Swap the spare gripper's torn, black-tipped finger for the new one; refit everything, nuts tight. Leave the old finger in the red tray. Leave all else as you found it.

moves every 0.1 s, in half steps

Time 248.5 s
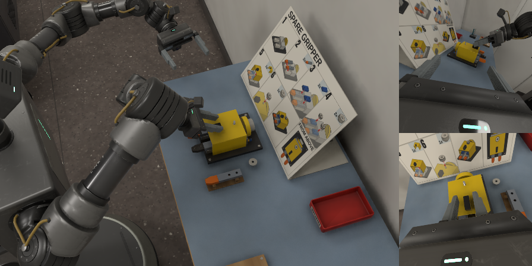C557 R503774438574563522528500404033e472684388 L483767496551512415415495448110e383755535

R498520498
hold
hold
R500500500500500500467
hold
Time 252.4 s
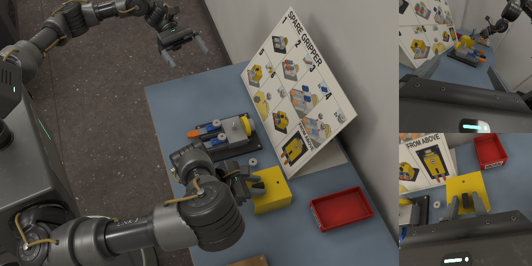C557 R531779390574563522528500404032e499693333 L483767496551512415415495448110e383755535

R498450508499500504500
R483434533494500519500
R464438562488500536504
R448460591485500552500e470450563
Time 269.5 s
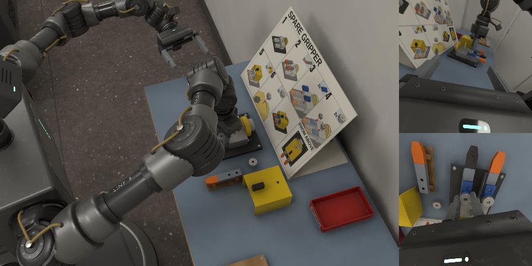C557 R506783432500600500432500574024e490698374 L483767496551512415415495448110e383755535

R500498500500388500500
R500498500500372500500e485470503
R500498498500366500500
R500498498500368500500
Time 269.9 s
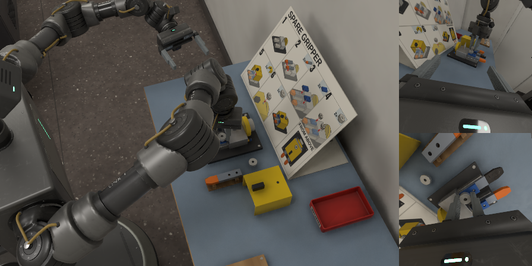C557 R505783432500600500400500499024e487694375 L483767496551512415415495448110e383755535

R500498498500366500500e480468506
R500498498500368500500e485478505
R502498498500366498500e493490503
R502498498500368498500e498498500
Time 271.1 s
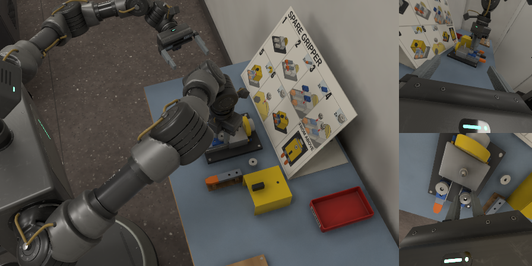C557 R505783432500600500588500452024e484689376 L483767496551512415415495448110e383755535

R502498502502366500500e500500498
R502498502502368500500e500500498
R502498502502368500500e500500498
R502498502502368500500e502500498
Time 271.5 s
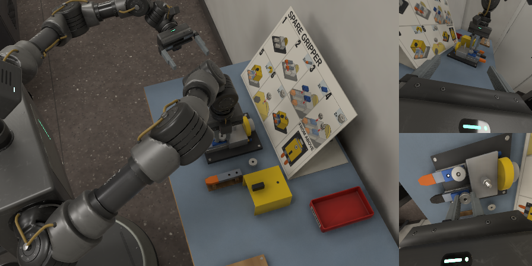C557 R505783432500600500593500537024e484689376 L483767496551512415415495448110e383755535

R502498502502368500500e502500498
R500498502500366500500e498498500
R500498502500394500500
R500498502500442500500
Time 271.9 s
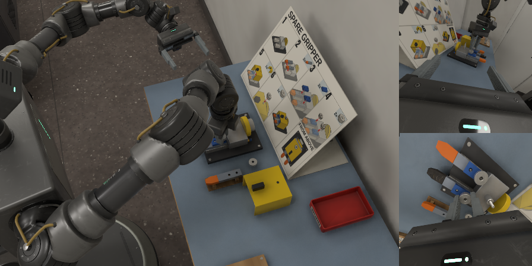C557 R506783432500600500540500592024e484689376 L483767496551512415415495448110e383755535

hold
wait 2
R500498502500500500515
R500498502500500500508
hold
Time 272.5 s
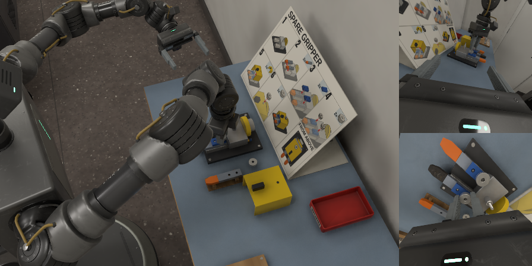C557 R506782432500600500537500593025e484688376 L483767496551512415415495448110e383755535

hold
hold
hold
R500500498500526500500
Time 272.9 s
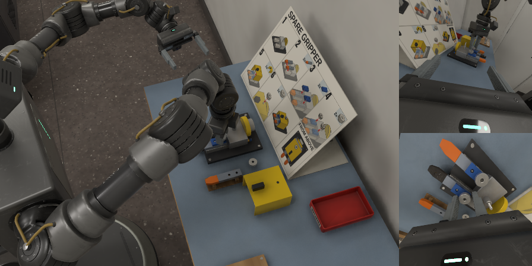C557 R506782432500600500537500593032e484688376 L483767496551512415415495448110e383755535

R500500498502572500500
R500500500502612500500
R500500500500630500500
R498502498500632502500
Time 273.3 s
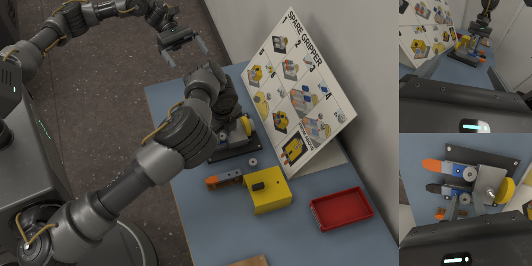C557 R506782432500600500584500555032e487692375 L483767496551512415415495448110e383755535

R498500500500632500500
R500500498500634500500
R500500500500632500500e506512501
R500500498500634500500e502502500
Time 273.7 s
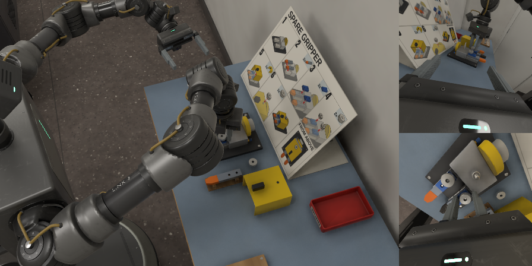C557 R506782432500600501595500470032e489697374 L483767496551512415415495448110e383755535

R500500500500632500500e500500502
R498500500500632500500e500502502
R500500500500634500500e498498502
R500500500500634500500e498498502
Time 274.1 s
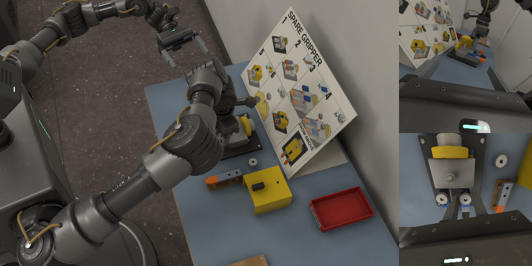C557 R505782432500600500538500408032e489697374 L483767496551512415415495448110e383755535

R500498500500632500500e500500500
R500498500500630500500e498496500
R500500500500630500500e498496500
R500500500500632500500e500502500
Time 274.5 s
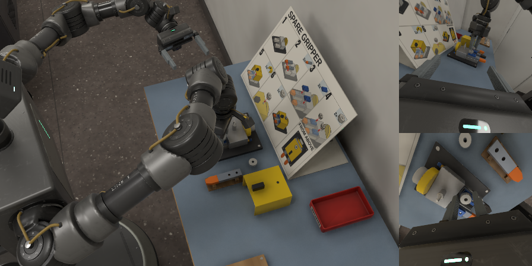C557 R506782432500600500454500411032e489696374 L483767496551512415415495448110e383755535

R500500500500634500500e500502498
R500500498502634500500e504506499
R498500498500634502500e500502498
R498500500500634502500e498498500
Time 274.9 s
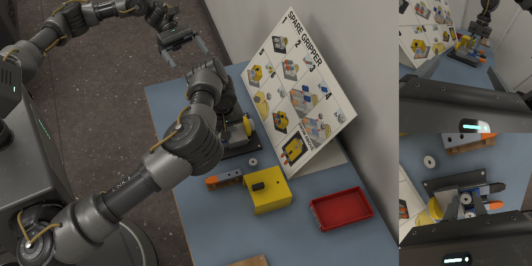C557 R505782432500600500402500479032e489697374 L483767496551512415415495448110e383755535

R500500500500634500500e498496502
R500500500500634500500e500498498
R500500500500632500500
R500500500500606500468e505510497
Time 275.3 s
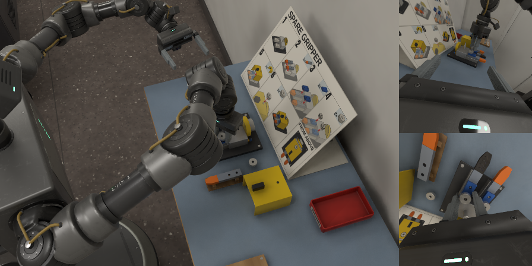C557 R505782432500600500422500562032e489697374 L483767496551512415415495448110e383755535

R500500498500560500500
hold
hold
hold
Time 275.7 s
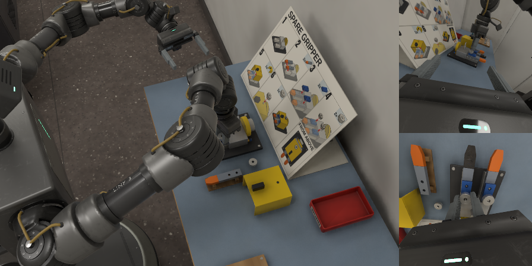C557 R506782432500600500441500581023e490698374 L483767496551512415415495448110e383755535

hold
R500498500500472500500
R500498500500426500500
R500498500500388500500e487474501
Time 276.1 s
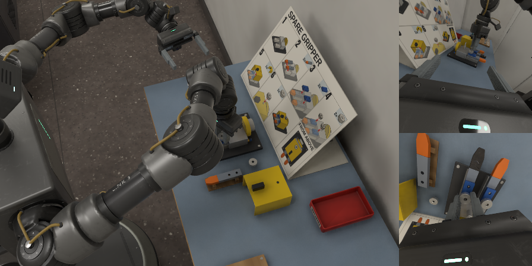C557 R506782432500600500420500560023e489697374 L483767496551512415415495448110e383755535

R500498500500372500500
R500498498500368500500
R500498498500368500500e480466506
R500498498500368500500
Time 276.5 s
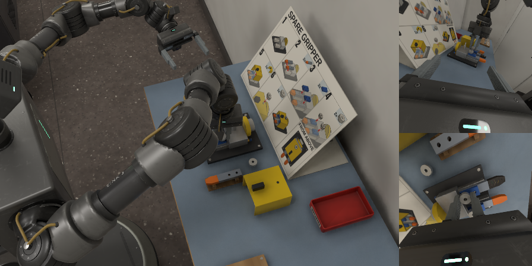C557 R505782432500600500403500478023e486692375 L483767496551512415415495448110e383755535

R500498498500368500500e487480505
R502498498500366500500e496494501
R502498498500366500500e500500500
R502498498500368498500e498496502
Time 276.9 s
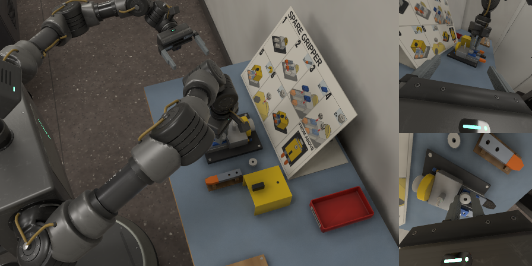C557 R505782432500600500456500410023e485689376 L483767496551512415415495448110e383755535

R502498498500368498500e498496500
R502498500500368498500e500500500
R504498501500366498500e500500500
R504498501500366500500e500502500
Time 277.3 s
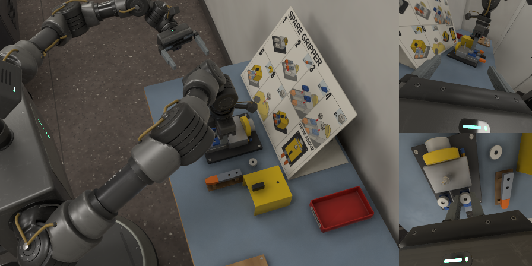C557 R505782432500600500540500409023e485689376 L483767496551512415415495448110e383755535

R504498501500368498500e498498500
R504498501500368498500e500498498
R502498502502368500500e500498498
R502498502502366500500e500500500
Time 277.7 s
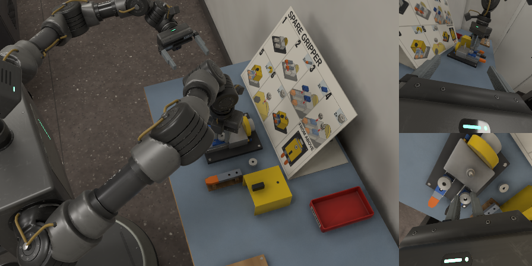C557 R505782432500600500596500472023e485689376 L483767496551512415415495448110e383755535

R502498502502368498500e500500500
R502498502500366498500e500498500
R502498502500368500500e500500500
R502498502502368500500e500498500
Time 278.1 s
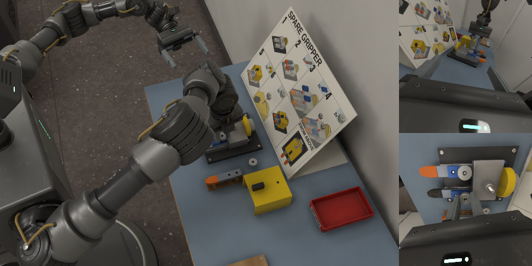C557 R506782432500600500583500557023e484689376 L483767496551512415415495448110e383755535

R500498502502368500500e496494501
R500498502500394500500
R500498502500438500500
hold
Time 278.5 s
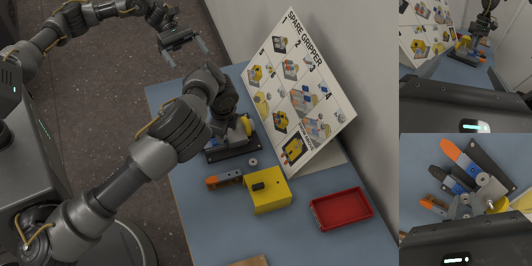C557 R506782432500600500537500593023e483688376 L483767496551512415415495448110e383755535

hold
hold
R500498502502500500514
R500498502502500500508
hold
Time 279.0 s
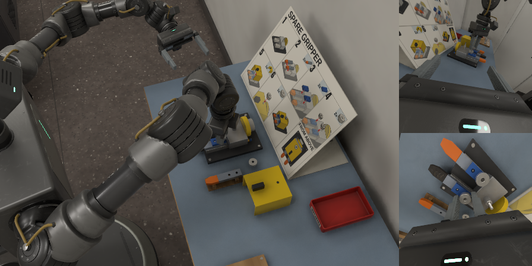C557 R506782432500600500536500593031e483688376 L483767496551512415415495448110e383755535

R500498500500502500500
R500500498500528500500
R500500498500574500500
R500502500500614500500
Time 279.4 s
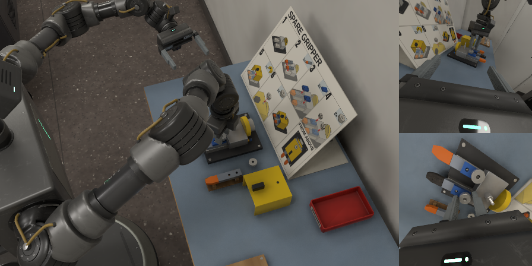C557 R506782432500600500562500579031e484689376 L483767496551512415415495448110e383755535

R498502500500630500500
R498500500500632500500
R500500498500632500500
R500500498500632500500
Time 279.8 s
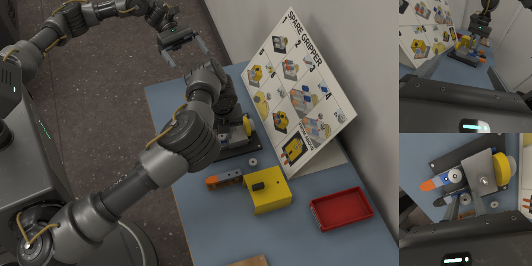C557 R506782432500600500600500503031e488694374 L483767496551512415415495448110e383755535

R500500498500632500500e508518500
R500500500500634500500e502506500
R500500502500634500500e500502502
R498498502500632500500e500500500
